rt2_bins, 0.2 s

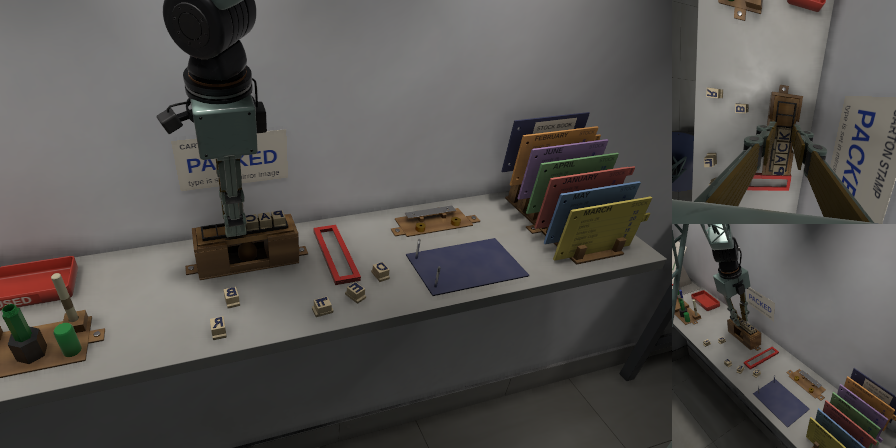R 544 -631 108, 0 -16 -99, 0 -99 16, 32. Camera 579 67 578, -24 -78 -58, -96 28 2

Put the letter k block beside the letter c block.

0 128 128 129 128 128 128 202
